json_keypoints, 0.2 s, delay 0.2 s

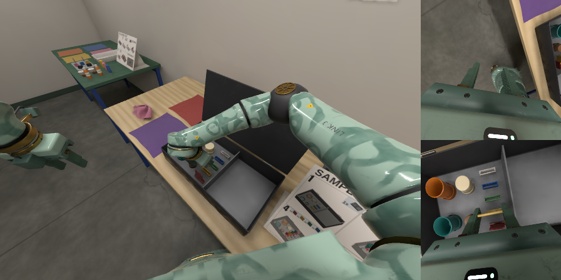R 464 -70 118, 27 -39 -88, -82 -57 0, 45. L 431 335 261, 17 -2 -99, -8 -100 0, 50. Base. Head -12 48. Camera 130 -16 612, 65 -14 -74, -21 -98 0
{"right": {"points": [431.2, -23.1, 223.8, 490.2, -51.6, 118.2, 437.4, -88.7, 118.4]}, "left": {"points": [410.5, 337.1, 378.8, 428.0, 300.6, 260.6, 433.6, 369.9, 260.5]}, "base": [0.0, 0.0, 0.000], "head": [-0.209, 0.838]}

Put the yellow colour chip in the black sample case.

{"right": {"points": [430.3, -21.4, 197.4, 486.4, -51.9, 91.7, 438.0, -85.0, 91.8]}, "left": {"points": [410.4, 337.2, 379.1, 427.9, 300.6, 260.9, 433.5, 370.0, 260.7]}}
